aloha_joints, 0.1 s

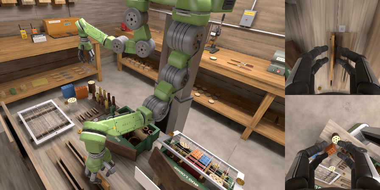R joints 56 -24 96 37 125 142 -72, 307 -530 1063, -1 0 -100, -78 63 0, 25, tips 18 -21 146, 18 21 147, -18 21 147, -18 -20 147. L joints 12 4 25 77 51 -136 -126, 500 288 919, -1 0 -100, 96 27 -1, 21, tips 18 18 147, 18 -19 147, -18 -19 147, -18 18 147. Torso joints 830. Base. Camera 576 656 1581, -46 -68 -57, -85 52 7
[0.211, 0.075, 0.434, 1.351, 0.890, -2.376, -2.192, 0.17, 0.018, 0.018, 0.147, 0.018, -0.019, 0.147, -0.018, -0.019, 0.147, -0.018, 0.018, 0.147, 0.976, -0.421, 1.683, 0.653, 2.175, 2.474, -1.260, 0.20, 0.018, -0.021, 0.146, 0.018, 0.021, 0.147, -0.018, 0.021, 0.147, -0.018, -0.020, 0.147, 0.830, 0.000, 0.000, 0.000]

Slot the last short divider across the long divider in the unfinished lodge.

[0.213, 0.078, 0.412, 1.353, 0.860, -2.333, -2.223, 0.17, 0.018, 0.018, 0.147, 0.018, -0.019, 0.147, -0.018, -0.019, 0.147, -0.018, 0.018, 0.147, 0.976, -0.421, 1.682, 0.652, 2.175, 2.474, -1.260, 0.20, 0.018, -0.021, 0.146, 0.018, 0.021, 0.147, -0.018, 0.021, 0.147, -0.018, -0.021, 0.147, 0.830, 0.000, 0.000, 0.000]
